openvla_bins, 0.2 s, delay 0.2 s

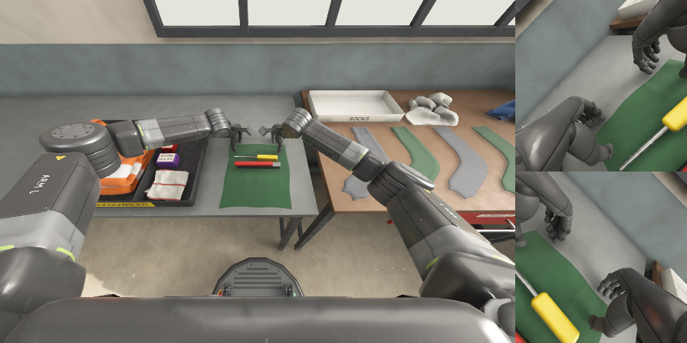R 84 -112 741, 0 59 81, -21 -79 58, 43, tips 15 18 124, 21 76 125, 4 76 125, -13 77 122, -27 79 110. L -90 -114 740, 0 58 81, -20 80 -57, 44, tips 15 -17 124, 21 -76 126, 4 -76 125, -13 -77 122, -28 -79 109. Base. Head 0 52. Camera 560, 0 -57 -82

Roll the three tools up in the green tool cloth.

128 129 129 128 128 128 116 128 128 128 128 128 128 128 128 128 128 128 128 128 128 128 128 129 129 128 128 128 117 128 128 128 128 128 128 128 128 128 128 128 128 128 128 128 128 128 128 128 128
